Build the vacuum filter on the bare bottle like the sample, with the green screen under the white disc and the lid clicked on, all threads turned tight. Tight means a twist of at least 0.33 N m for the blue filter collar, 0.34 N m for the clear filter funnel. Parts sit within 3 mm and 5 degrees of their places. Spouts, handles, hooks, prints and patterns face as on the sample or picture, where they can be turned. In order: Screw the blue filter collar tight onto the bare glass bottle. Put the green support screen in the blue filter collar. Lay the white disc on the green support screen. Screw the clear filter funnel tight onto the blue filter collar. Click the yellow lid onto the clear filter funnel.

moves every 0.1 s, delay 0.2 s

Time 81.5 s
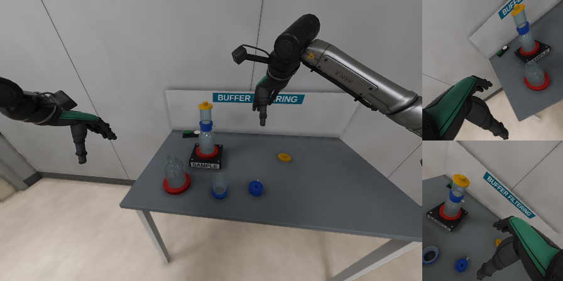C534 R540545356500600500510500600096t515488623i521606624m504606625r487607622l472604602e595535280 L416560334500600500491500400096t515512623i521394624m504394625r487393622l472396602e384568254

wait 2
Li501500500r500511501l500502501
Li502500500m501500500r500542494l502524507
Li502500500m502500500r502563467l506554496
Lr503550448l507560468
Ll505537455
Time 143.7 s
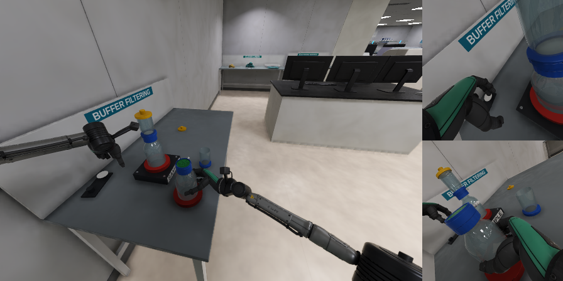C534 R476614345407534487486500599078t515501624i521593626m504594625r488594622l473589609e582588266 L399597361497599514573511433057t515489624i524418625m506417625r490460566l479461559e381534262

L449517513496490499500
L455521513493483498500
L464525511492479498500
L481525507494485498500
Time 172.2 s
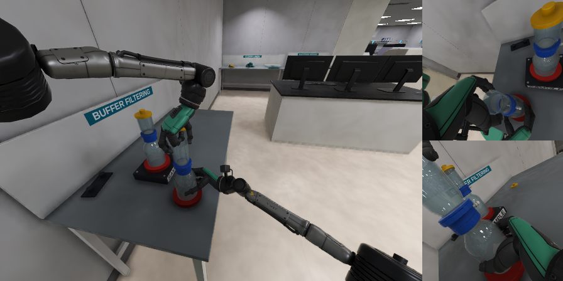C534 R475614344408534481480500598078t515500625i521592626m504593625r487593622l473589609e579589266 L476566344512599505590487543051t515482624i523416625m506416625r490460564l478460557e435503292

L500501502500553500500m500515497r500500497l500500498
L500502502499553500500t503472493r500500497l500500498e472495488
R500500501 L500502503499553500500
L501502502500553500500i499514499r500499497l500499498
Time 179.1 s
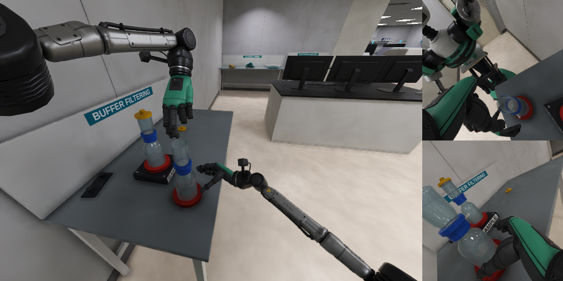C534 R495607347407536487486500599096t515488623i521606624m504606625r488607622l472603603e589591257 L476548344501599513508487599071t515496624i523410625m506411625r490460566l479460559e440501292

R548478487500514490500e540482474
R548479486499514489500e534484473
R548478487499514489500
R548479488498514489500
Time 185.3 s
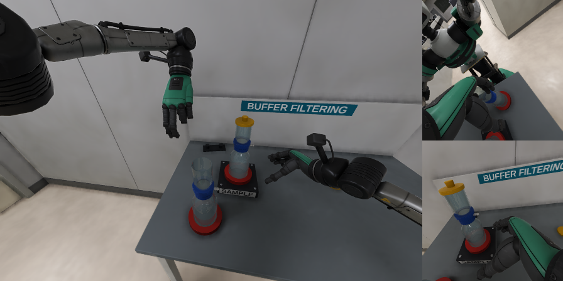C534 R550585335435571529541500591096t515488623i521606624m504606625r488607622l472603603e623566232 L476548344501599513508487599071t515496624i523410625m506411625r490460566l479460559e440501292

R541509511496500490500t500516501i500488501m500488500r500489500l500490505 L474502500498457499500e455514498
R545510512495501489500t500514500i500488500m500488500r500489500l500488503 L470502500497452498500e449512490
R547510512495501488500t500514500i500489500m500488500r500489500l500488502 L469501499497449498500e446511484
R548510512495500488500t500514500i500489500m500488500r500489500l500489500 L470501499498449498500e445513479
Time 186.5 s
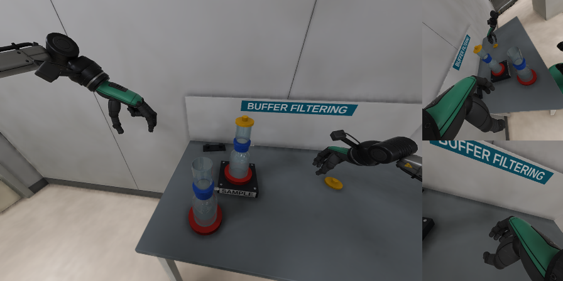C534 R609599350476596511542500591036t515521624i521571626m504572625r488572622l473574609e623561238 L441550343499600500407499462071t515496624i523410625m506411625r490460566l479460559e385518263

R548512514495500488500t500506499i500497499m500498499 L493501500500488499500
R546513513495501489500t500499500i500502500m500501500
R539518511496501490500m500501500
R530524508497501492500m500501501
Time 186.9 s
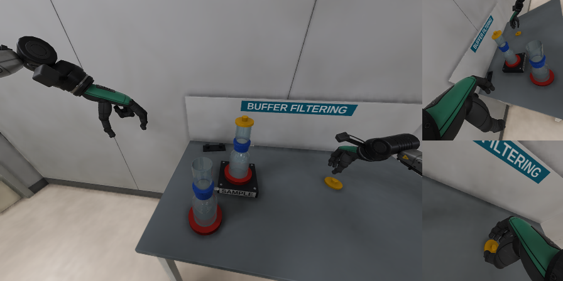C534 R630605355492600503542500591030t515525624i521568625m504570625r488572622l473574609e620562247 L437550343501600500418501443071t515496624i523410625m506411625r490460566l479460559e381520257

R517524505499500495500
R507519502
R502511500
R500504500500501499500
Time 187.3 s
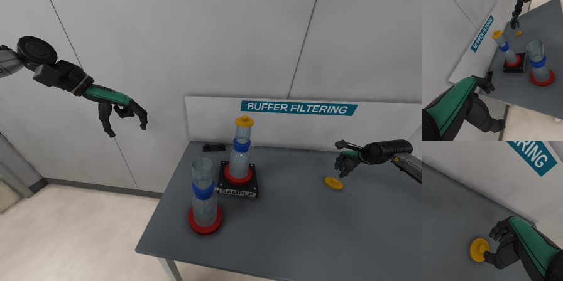C534 R639614358499600500542500591033t515523624i521570625m504571626r488572622l473574609e616564251 L437550343501600500418501443071t515496624i523410625m506411625r490460566l479460559e381520258

hold
hold
hold
hold
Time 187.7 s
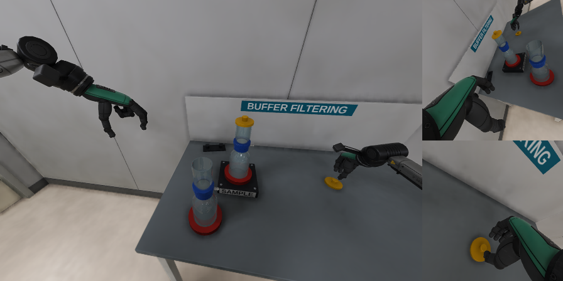C534 R639615358500600500543500590033t515523624i521570625m504571626r488572622l473574609e616564251 L437550343501600500418501443071t515496624i523410625m506411625r490460566l479460559e382520258

hold
R501509499
R501518498
R501521498
R501517499
R500512500
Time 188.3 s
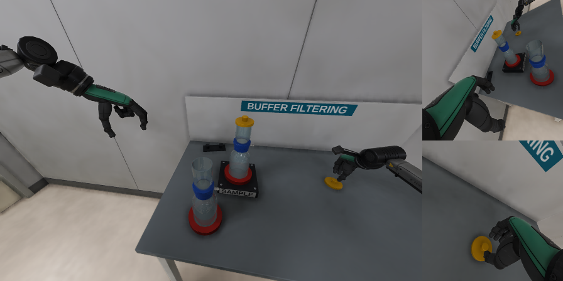C534 R639620357500600500543500590033t515523624i521571625m504571626r488572622l473574609e615566251 L437550343501600500418501443071t515496624i523410625m506411625r490460566l479460559e382520258

R500508500
R500504500
hold
hold
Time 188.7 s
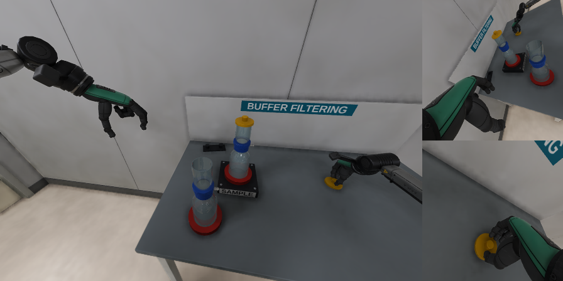C534 R640625357500600500543500590033t515523624i521571625m504571626r488572622l473574609e615567252 L437550343501600500418501443071t515496624i523410625m506411625r490460566l479460559e382520258

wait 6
R500499500500499500500t500504501i500496501m500494500r500494500l500495500
hold
Ri500495500m500494500r500494500l500495500
R500500499t500505500i500492500m500494500r500494500l500495500
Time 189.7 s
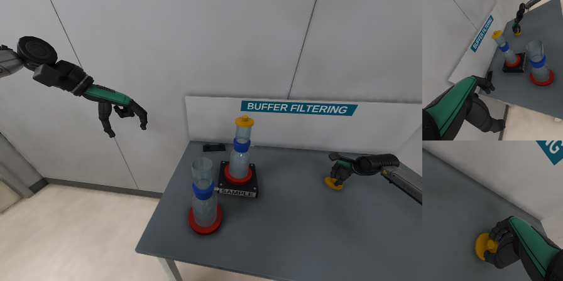C534 R639625357500600500542500591027t515525625i521568626m504567626r488567622l473570609e615567252 L437550343501600500418501443071t515496624i523410625m506411625r490460566l479460559e382520258

Rt500506500m500494500r500494500l500495500
Ri500493500m500494500r500494500l500495500
Rt500500499i500497499m500494499r500494500l500495500
Rt500506498i500495498m500498499r500493500l500493500
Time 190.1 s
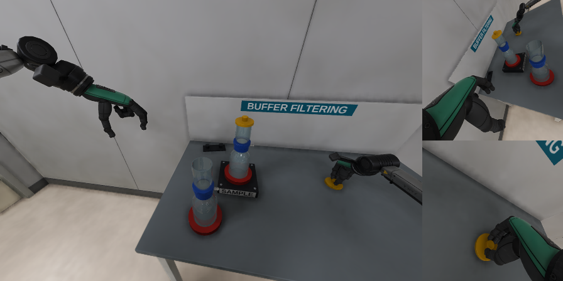C534 R639625357500600500542500591016t515529625i521561626m504560626r488560622l472564609e615567252 L437550343501600500418501443071t515496624i523410625m506411625r490460566l479460559e382520258

Rt501515495i500492497m500498498l500493500
Rt502523493i499489497m500497498
Rt502524493i499488496m500495498
R500497500t502522493i499486495m501494497
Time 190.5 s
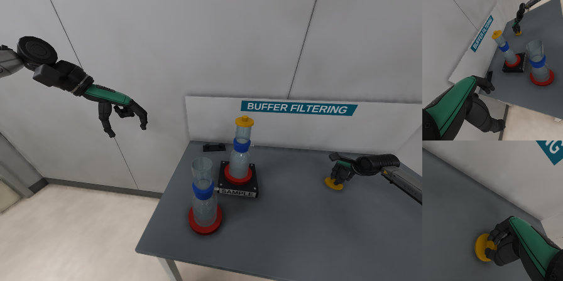C534 R639625357500600500542500591014t515531624i521560626m504560625r488553622l472556609e615567252 L437550343501600500418501443071t515496624i523410625m506411625r490460566l479460559e382520258

R497483499t502520493m501493497
R492468498
R479462494500501500500t503520493
R464466490
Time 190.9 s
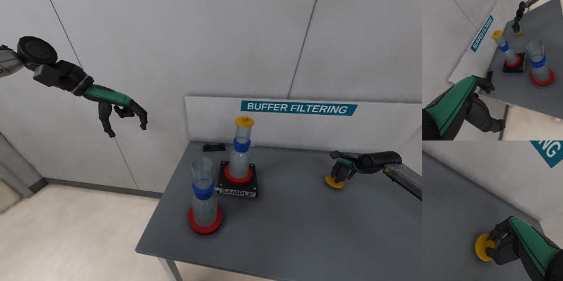C534 R638618357500600500542500591013t515532624i522560626m504560626r488553622l472555609e616565250 L437550343501600500418501443071t515496624i523410625m506411625r490460566l479460559e381520257

R455471488
R452475487e505498490
R451477487
R451477487
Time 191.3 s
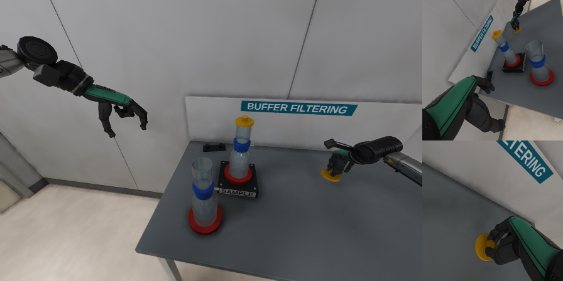C534 R621605352501600501543499590013t515532624i522560626m504560626r488553622l472555609e620562245 L437550343501600500418501443071t515496624i523410625m506411625r490460566l479460559e382520258

R451476487
R451476487
R451476487
R451476487
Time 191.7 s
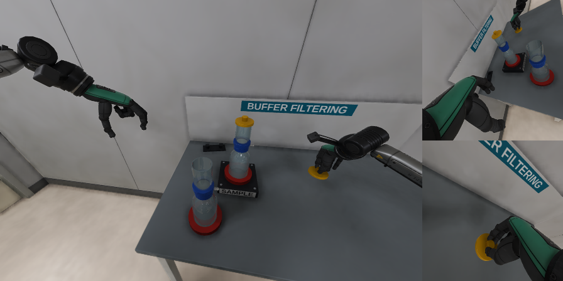C534 R600595347501600501543499590013t515532624i522560626m504560626r488553622l472555609e620562245 L437550343501600500418501443071t515496624i523410625m506411625r490460566l479460559e382520258

R451476487
R450477487
R450477487
R451476487
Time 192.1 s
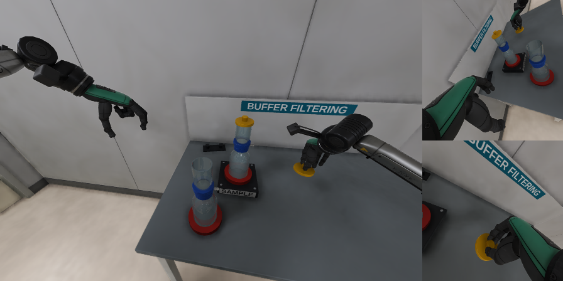C534 R579585341500600501543499590013t515532624i522560626m504560626r488553622l472555609e617562252 L437550343501600500418501443071t515496624i523410625m506411625r490460566l479460559e382520258

R451476487e483493528
R451476487e485481529
R451476487e486472529
R452476487e483468529
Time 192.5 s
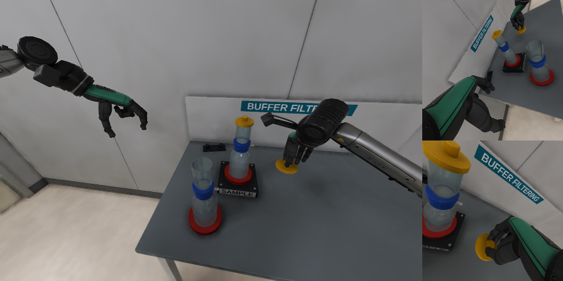C534 R558575335500600501543499590013t515532624i522560626m504560626r488553622l472555609e610559263 L437550343501600500418501443071t515496624i523410625m506411625r490460566l479460559e382520258

R452476488e480466528
R452476488e476463527
R452476487e473460524
R451475487e470457521
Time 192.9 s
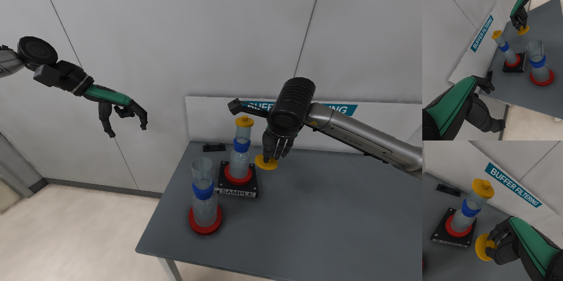C534 R537565330500600501543499590013t515532624i522560626m504560626r488553622l472555609e601544275 L437550343501600500418501443071t515496624i523410625m506411625r490460566l479460559e382520258

R451475487e467454517
R452476487e466454512
R452476487e462454508
R452477487e459453502
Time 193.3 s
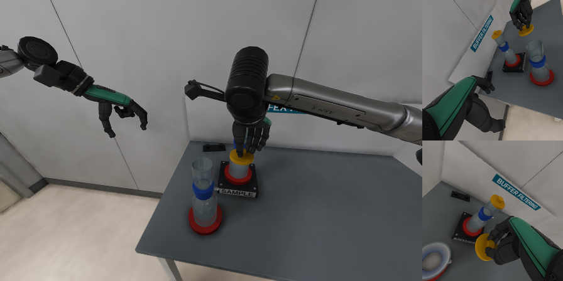C534 R516555324500600501543499590013t515532624i522560626m504560626r488553622l472555609e587525283 L437550343501600500418501443071t515496624i523410625m506411625r490460566l479460559e382520258

R455484487t504520493i498485494e461459498
R461493489e467469496
R475505493e480481496
R490513497e490488496
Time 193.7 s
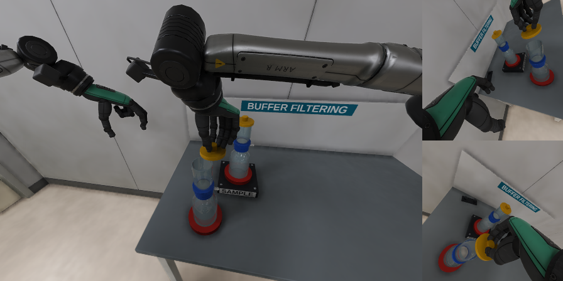C534 R497548319500600500543500590013t516532624i520561626m504560625r488553622l472555609e571507283 L437550343501600500418501443071t515496624i523410625m506411625r490460566l479460559e382520258

R499511500e499494497
R501504500
hold
hold
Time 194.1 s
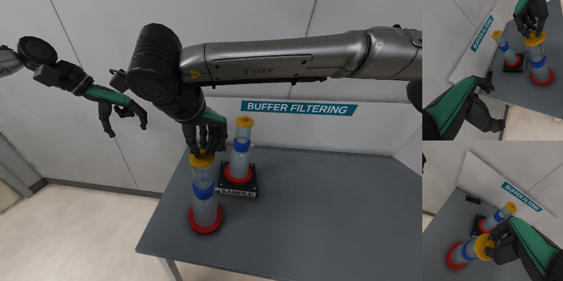C534 R494552318500600500543500590013t517532624i520561626m504559625r488553622l472555609e568504282 L437550343501600500418501443071t515496624i523410625m506411625r490460566l479460559e381520258

hold
R500500500t501520493
hold
hold
hold
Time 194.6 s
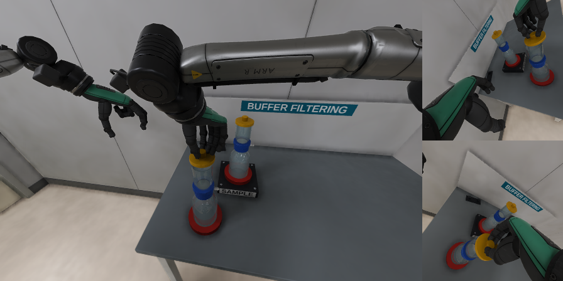C534 R494552318500600500543500590013t516532624i520561626m504559625r488553622l472555609e568504282 L437550343501600500418501443071t515496624i523410625m506411625r490460566l479460559e382520258

R499504502
R499508504
R499510504
R499511503
R500511501t500520493i500485495
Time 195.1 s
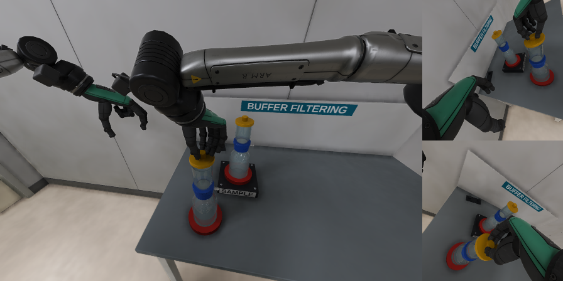C534 R494554319500600500543500590013t516532624i520561626m504559625r488553622l472555609e568505282 L437550343501600500418501443071t515496624i523410625m506411625r490460566l479460559e382520258

R500511499
R500510499
R500510500
R500512500
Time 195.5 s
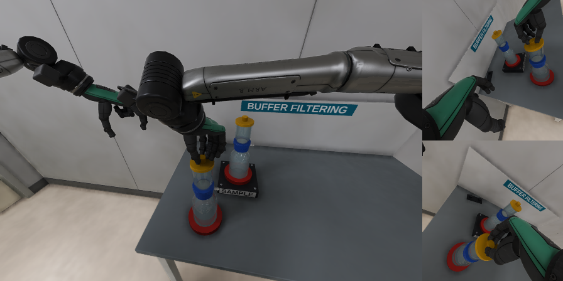C534 R494559319500600500543500590013t515532624i521560626m504559625r488553622l472555609e568507283 L437550343501600500418501443071t515496624i523410625m506411625r490460566l479460559e382520258

R500514500
Rt502521492i499486495m500494498
hold
hold
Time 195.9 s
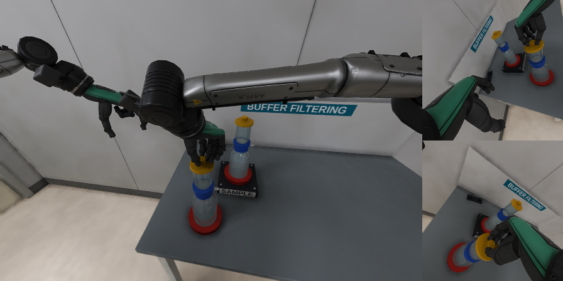C533 R494560320499600502543499590012t515532624i521560626m504559625r488553622l472555609e568508284 L437550343501600501418501443071t515496624i523410625m506411625r490460566l479460559e382520258

R501507500
R501503500
R500500501
R500497500
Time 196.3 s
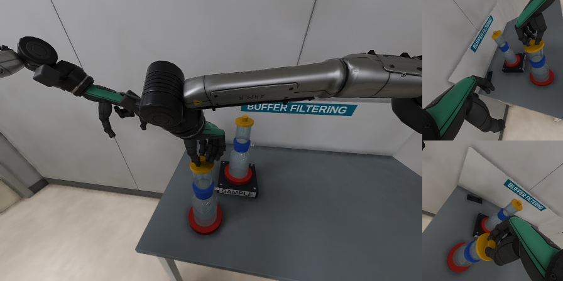C534 R494560320500600501543499590012t515532624i521560626m503559625r488553622l472555609e568508284 L437550343501600500418501443071t515496624i523410625m506411625r490460566l479460559e382520258

R501496500
hold
hold
hold
R500498500t501511497i500493498m500497499
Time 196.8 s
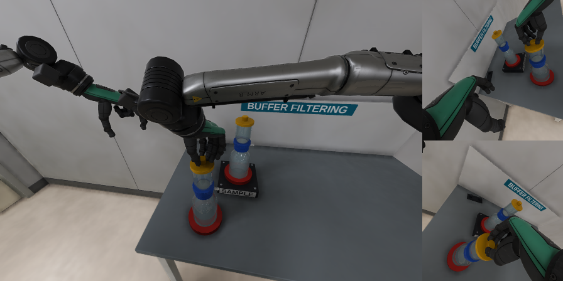C534 R494560319500600500543500590013t515532624i521560626m503559625r488553622l472555609e568507283 L437550343501600500418501443071t515496624i523410625m506411625r490460566l479460559e382520258

R500499500500499500500t500499500i500499500m500499500
Ri500501500m500501500r500501500l500501500
Rt500499500i500502500m500502500r500502500l500502500
Rt500499500i500502500m500503500r500503500l500503500
R500498500t500498500i500503500m500503500r500504500l500504500
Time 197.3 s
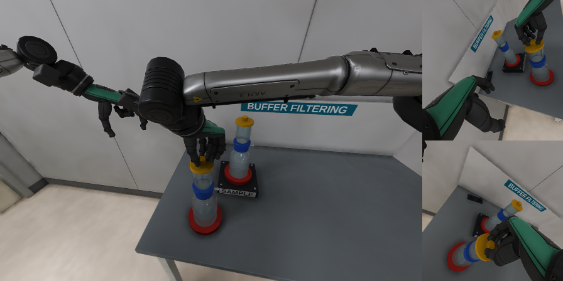C534 R494560320500600500542500591017t515529624i521562626m503561626r488554622l472556609e568507283 L437550343501600500418501443071t515496624i523410625m506411625r490460566l479460559e382520258

R500488500t500493500i500509500m500509500r500509499l500512500
R501477499500501500500t500488500i500513499m501513500r500519500l500517500
R500472499t500485500i500516499m501516500r500522500l499517501e499483491
R500472499t500484500i500516500m501517500r500517501l499520500e499480489
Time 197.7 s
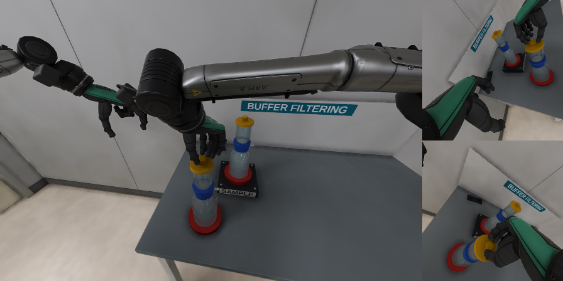C534 R494554320500600500543500590033t515522624i521570626m503570626r488565621l472568609e568505282 L437550343501600500418501443071t515496624i523410625m506411625r490460566l479460559e382520258

R500477500t500487500i500514500m500514500r500517500l501515499e498484491
R500483500
R500492500r500507499
R500497500
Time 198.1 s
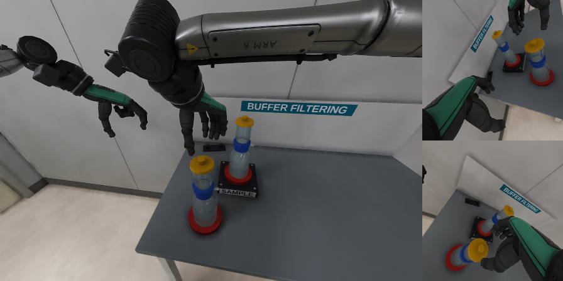C534 R494545320500600500543500590068t515505625i521588626m504588626r488588622l473589609e567499279 L437550343501600500418501443071t515496624i523410625m506411625r490460566l479460559e382520258

hold
hold
R507500503504498509500t500497500i500503500m500503500r500503500l500502500
R515501507508495518500t500492500i500508500m500509500r500508500l500507498
R522501510510493525500t500487499i499510500m500514499r500510500l499512495
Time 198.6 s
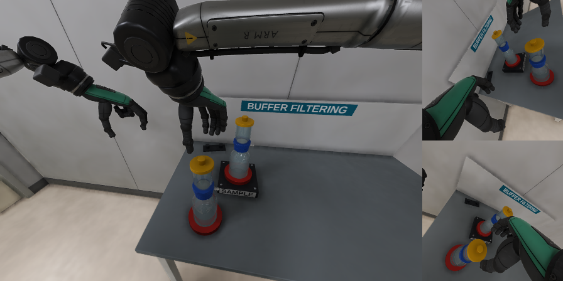C534 R494544320499600501543500590070t515504624i521589626m504589626r488590621l473589609e570499278 L437550343501600500418501443071t515496624i523410625m506411625r490460566l479460559e382520258

R524502511511493528500t500487499i500513499m500514500r500512500l499512494
R523505510511493530500m500509500r500509500
R522509509510493530500
R524517507509493530500i500501500r500502500
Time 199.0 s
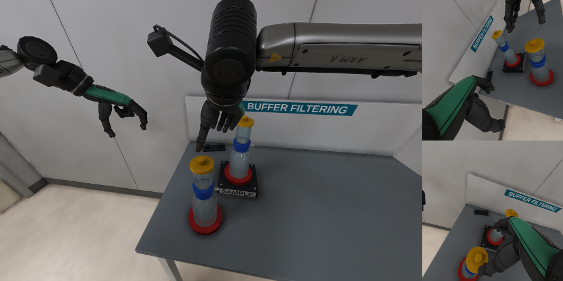C534 R501545325462591514534500594096t515490623i521603625m504605626r488603622l472602604e597512272 L437550343501600500418501443071t515496624i523410625m506411625r490460566l479460559e381520258

R525525505508493530500
R525537500507493529500
R524548495506494525500
R521554490504496518500
